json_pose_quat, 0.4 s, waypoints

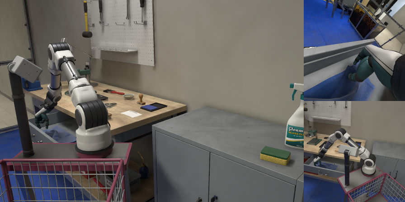R 750 377 70, -1 -4 -100, 20 98 -4, 22, tips 15 21 124, 15 73 126, 6 43 74, -10 40 66. Camera -820 -439 684, 96 6 -28, 6 -100 -3
{"arm": {"position": [0.750, 0.377, 0.070], "rotation": [0.004, -0.103, -0.994, 0.021], "gripper": 0.022, "thumb": [0.015, 0.021, 0.124], "index": [0.015, 0.073, 0.126], "middle": [0.006, 0.043, 0.074], "ring": [-0.010, 0.040, 0.066]}}

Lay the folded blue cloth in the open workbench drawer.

{"arm": {"position": [0.763, 0.391, 0.023], "rotation": [0.033, -0.057, -0.997, -0.028], "ring": [-0.010, 0.040, 0.067]}}
